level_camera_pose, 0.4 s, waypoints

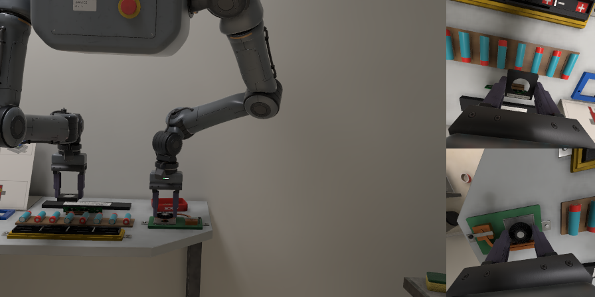R -153 422 1551, 0 100 0, -100 0 -7, 47. L -445 385 1570, 0 100 0, -100 0 -7, 57. Base. Camera 460, 1 14 99, 100 -5 0
R462606638500600500400500493047 L389596642500600500400500493057 B500500500

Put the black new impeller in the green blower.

R462607638500600500400500492043 L389596642500600500400500492047
